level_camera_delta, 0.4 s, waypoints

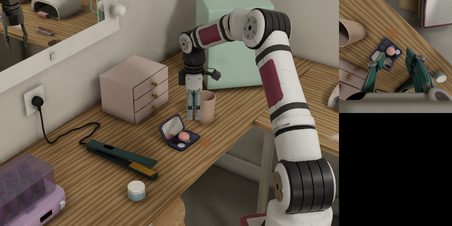R 69 989 1546, 0 100 0, 2 0 -100, 52. Camera 1133, 0 54 84, 100 1 0

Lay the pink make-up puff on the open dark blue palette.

R502497498500500500500
